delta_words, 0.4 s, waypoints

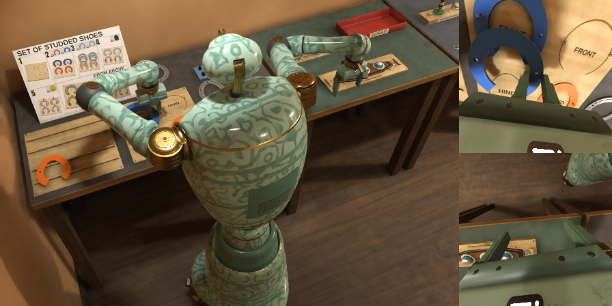R 456 1193 1332, 0 100 0, -86 0 -51, 110. L -313 1245 1258, 1 100 -1, 91 0 41, 25. Base. Camera 1303, -1 77 64, 100 1 0

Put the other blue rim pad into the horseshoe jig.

R right 0 tipaway 0 L right 76 down 1 away 80 tipaway 1 close 9 B500500500
